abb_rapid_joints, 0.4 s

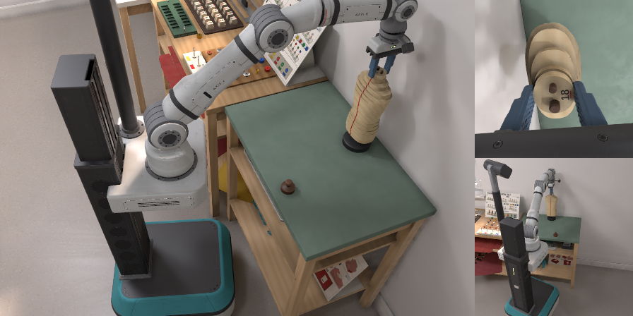R joints -12 44 51 0 85 85, 721 143 325, 1 0 -100, -96 -29 -1, 44. Torso joints 487. Base. Camera 183 -897 1156, 6 65 -76, 100 -8 1
MoveAbsJ [-12.3,43.6,51.0,-0.1,85.0,85.3], vmax, fine, tool0;
g_MoveTo 43.8;
Set_torso [486.5];
Set_base [0.0,0.0,0.0];

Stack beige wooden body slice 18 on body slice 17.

MoveAbsJ [-12.2,43.9,50.5,0.2,85.6,85.2], vmax, fine, tool0;
g_MoveTo 56.8;
